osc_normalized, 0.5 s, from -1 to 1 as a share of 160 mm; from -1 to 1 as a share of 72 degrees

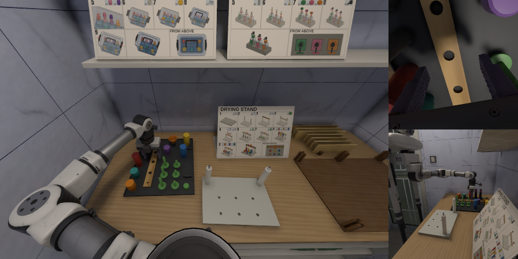R 715 222 64, 0 1 -100, 2 -100 -1, 66. Base. Camera 255 -1 639, 76 -1 -65, -1 -100 0

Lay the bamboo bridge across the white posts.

[-0.002, -0.008, -0.159, 0.000, -0.007, 0.000, -0.15, 0.000, 0.000, 0.000]
